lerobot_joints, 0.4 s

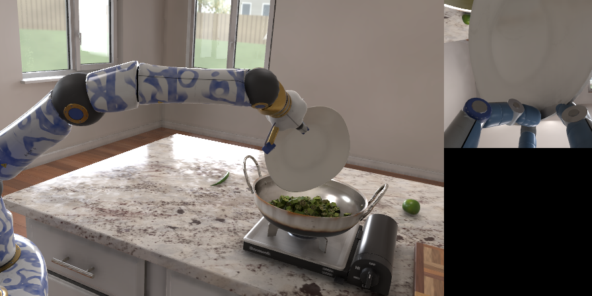R joints 127 45 34 49 36 54 -124, -20 -715 337, 56 -72 -40, 78 30 55, 42, tips 0 15 126, 14 34 153, -20 28 156. Torso joints 543. Camera -829 -222 535, 90 -33 -28, -32 -94 7
{"j1.pos": 126.8, "j2.pos": 45.1, "j3.pos": 33.7, "j4.pos": 49.1, "j5.pos": 36.4, "j6.pos": 54.4, "j7.pos": -123.7, "grip.pos": 29, "thumb_x.pos": 0.0, "thumb_y.pos": 15.3, "thumb_z.pos": 125.5, "index_x.pos": 13.7, "index_y.pos": 34.3, "index_z.pos": 153.4, "middle_x.pos": -19.9, "middle_y.pos": 28.2, "middle_z.pos": 155.9, "t1.pos": 542.6}

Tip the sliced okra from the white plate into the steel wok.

{"j1.pos": 119.9, "j2.pos": 39.1, "j3.pos": 26.8, "j4.pos": 45.2, "j5.pos": 23.9, "j6.pos": 61.0, "j7.pos": -122.9, "grip.pos": 19, "thumb_x.pos": 0.0, "thumb_y.pos": 24.7, "thumb_z.pos": 112.3, "index_x.pos": 10.0, "index_y.pos": 23.8, "index_z.pos": 153.5, "middle_x.pos": -15.1, "middle_y.pos": 16.8, "middle_z.pos": 154.5, "t1.pos": 542.7}
